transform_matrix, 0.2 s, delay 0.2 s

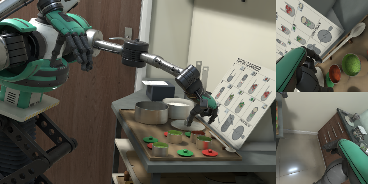R 327 -335 311, -1 0 -100, 98 -18 -1, 96, tips 15 -12 123, 21 106 124, 4 106 125, -13 107 122, -28 104 102. L 637 76 82, -26 36 -90, -76 -64 -4, 45, tips 15 -6 125, 15 -87 126, 6 -43 74, -10 -41 66, -21 -39 59. Base. Camera 838 -1458 535, -26 94 -23, 95 29 8
right matrix: 0.180 0.984 -0.012 0.327 0.984 -0.180 0.004 -0.335 0.002 -0.012 -1.000 0.311; gripper: 0.096; thumb: 0.015 -0.012 0.123; index: 0.021 0.106 0.124; middle: 0.004 0.106 0.125; ring: -0.013 0.107 0.122; little: -0.028 0.104 0.102
left matrix: 0.594 -0.763 -0.255 0.637 -0.673 -0.645 0.362 0.076 -0.441 -0.043 -0.897 0.082; gripper: 0.045; thumb: 0.015 -0.006 0.125; index: 0.015 -0.087 0.126; middle: 0.006 -0.043 0.074; ring: -0.010 -0.041 0.066; little: -0.021 -0.039 0.059
base: 0.000 0.000 0.000

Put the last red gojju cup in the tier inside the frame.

right matrix: 0.180 0.984 -0.012 0.327 0.984 -0.180 0.004 -0.334 0.002 -0.012 -1.000 0.311
left matrix: 0.593 -0.765 -0.251 0.639 -0.676 -0.643 0.360 0.076 -0.437 -0.044 -0.898 0.062; thumb: 0.015 -0.006 0.124; index: 0.015 -0.088 0.126
